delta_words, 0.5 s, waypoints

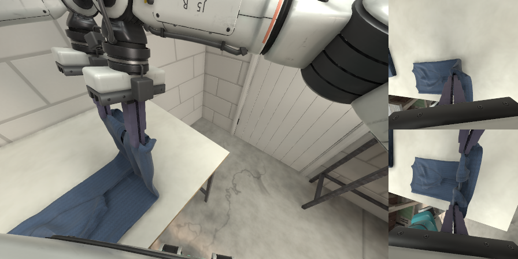R -141 250 205, -16 97 -19, 59 26 76, 4. L -275 250 315, -17 96 -20, 59 26 76, 4. Base. Head 8 46. Camera 504, 0 72 70, 100 0 0

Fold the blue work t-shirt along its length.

R right 14 away 5 cw 2 close 4 L right 18 away 10 cw 2 open 1 B500500528 E500500
